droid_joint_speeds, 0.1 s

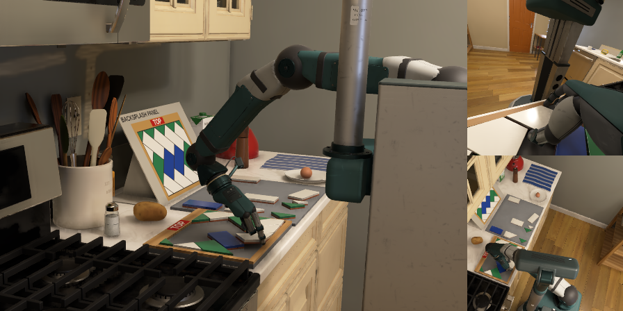R joints -72 78 60 86 -141, 228 424 36, 29 -32 -90, -74 -68 0, 38, tips 15 10 125, 15 83 126, 6 43 69. Torso joints 852. Base. Camera -1211 11 540, 93 31 -20, 32 -95 3

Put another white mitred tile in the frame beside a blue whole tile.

[0.00, -0.10, 0.08, 0.02, 0.00, 0.61, 0.000, 0.000, 0.000, 0.000, 0.000, 0.000, 0.000, 0.000, 0.049, 0.000, 0.000, 0.000, 0.00]
